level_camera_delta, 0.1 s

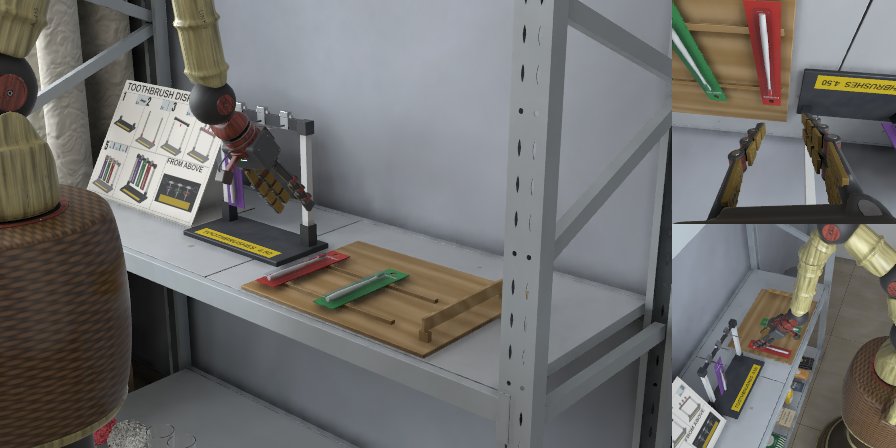R -94 565 1805, 46 79 41, -76 12 64, 60. Base. Camera 707, -1 32 95, 100 2 0

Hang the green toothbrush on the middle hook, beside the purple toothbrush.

R537508464485505512500 B500500500
